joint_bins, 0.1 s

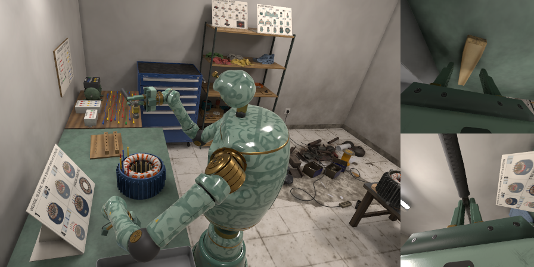R joints 40 15 -7 117 74 -71 97, 563 -116 1284, 72 69 0, 2 -1 -100, 14. L joints 50 45 -75 90 114 -101 94, 347 235 827, -41 -16 -90, 39 -92 -1, 60. Torso joints 400. Base. Camera 18 885 1772, 17 -86 -49, -96 -25 11

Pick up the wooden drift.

128 128 128 128 128 128 128 0 127 127 128 126 127 129 126 140 128 128 128 128
